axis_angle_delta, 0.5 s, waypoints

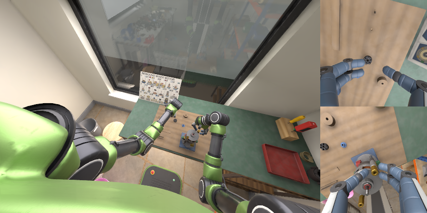R 471 -160 207, -3 -11 -99, -32 -94 11, 21, tips 0 -19 145, 12 20 146, -12 19 146. L 622 54 108, -3 -1 -100, 99 13 -3, 35, tips 0 27 130, 12 -26 131, -12 -26 131. Base. Camera 104 21 947, 54 17 -82, 29 -96 0

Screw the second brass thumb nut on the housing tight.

right position: -0.1 0.0 0.1; rotation: 0.01 0.01 1.00 15.3; gripper: 2.0; thumb: 0.0 0.0 0.0; index: 0.0 -0.2 0.0; middle: 0.0 -0.1 0.0
left position: 0.0 0.0 0.0; gripper: 3.5; thumb: 0.0 0.0 0.0; index: 0.0 0.0 0.0; middle: 0.0 0.0 0.0
base: 0.0 0.0 0.0
